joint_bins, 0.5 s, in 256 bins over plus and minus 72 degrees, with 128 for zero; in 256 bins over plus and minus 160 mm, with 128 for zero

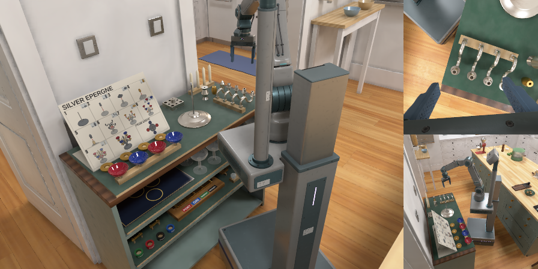R joints 13 18 3 102 3 66 31, 506 -64 261, -9 9 -99, 67 74 0, 92. Torso joints 547. Base. Camera -857 610 839, 79 -25 -55, -34 -94 -7

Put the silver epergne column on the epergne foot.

119 154 130 106 139 131 151 140 128 128 128 128
